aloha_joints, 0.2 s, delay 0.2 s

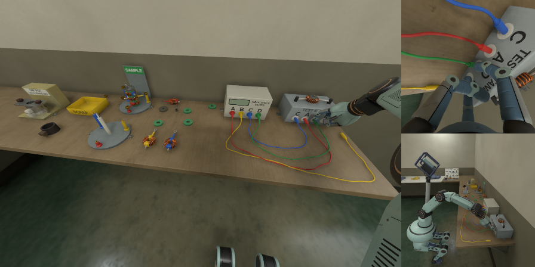R joints 29 28 63 27 51 -40, 669 -271 873, 52 1 -85, 85 1 52, 31, tips 0 28 101, 18 10 147, -18 10 146. Torso joints 34. Base. Camera 101 223 1279, 70 11 -70, 15 -99 0
[0.511, 0.495, 1.098, 0.476, 0.886, -0.697, 0.22, 0.000, 0.028, 0.101, 0.018, 0.010, 0.147, -0.018, 0.010, 0.146, 0.034, 0.000, 0.000, 0.000]

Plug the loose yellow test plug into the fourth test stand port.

[0.655, 0.449, 1.180, 0.664, 0.859, -0.910, 0.21, 0.000, 0.028, 0.102, 0.018, 0.010, 0.147, -0.018, 0.010, 0.146, 0.034, 0.000, 0.000, 0.000]
